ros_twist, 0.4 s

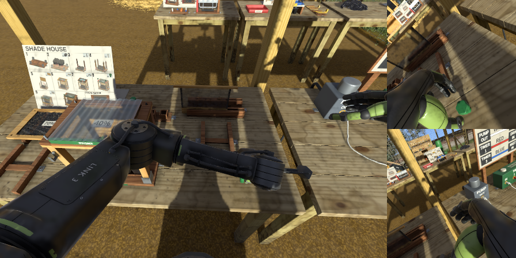R 455 -360 315, 57 58 -58, 71 -70 0, 79, tips 15 0 124, 21 94 125, 4 94 125, -12 94 122, -28 95 107. L 404 -163 66, 1 1 -100, -100 1 -1, 45, tips 15 -17 125, 24 -76 125, 6 -77 125, -10 -40 66, -22 -40 60. Base. Head 2 48. Camera 101 -1 609, 67 3 -74, 4 -100 0

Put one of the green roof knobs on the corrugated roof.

right_twist: {linear: {x: 0.000, y: 0.000, z: 0.000}, angular: {x: 0.00, y: 0.00, z: 0.00}}
right_gripper: {position: 0.079}
right_thumb: {thumb_x: 0.000, thumb_y: 0.000, thumb_z: 0.000}
right_index: {index_x: 0.000, index_y: 0.000, index_z: 0.000}
right_middle: {middle_x: 0.000, middle_y: 0.000, middle_z: 0.000}
right_ring: {ring_x: 0.000, ring_y: 0.000, ring_z: 0.000}
right_little: {little_x: 0.000, little_y: 0.000, little_z: 0.000}
left_twist: {linear: {x: -0.002, y: 0.000, z: -0.068}, angular: {x: -0.01, y: 0.01, z: 0.00}}
left_gripper: {position: 0.045}
left_thumb: {thumb_x: 0.000, thumb_y: 0.000, thumb_z: 0.000}
left_index: {index_x: 0.000, index_y: 0.000, index_z: 0.000}
left_middle: {middle_x: 0.000, middle_y: 0.000, middle_z: 0.000}
left_ring: {ring_x: 0.000, ring_y: 0.000, ring_z: 0.000}
left_little: {little_x: 0.000, little_y: 0.000, little_z: 0.000}
cmd_vel: {linear: {x: 0.000, y: 0.000}, angular: {z: 0.000}}
head: {pan: 0.00, tilt: 0.00}
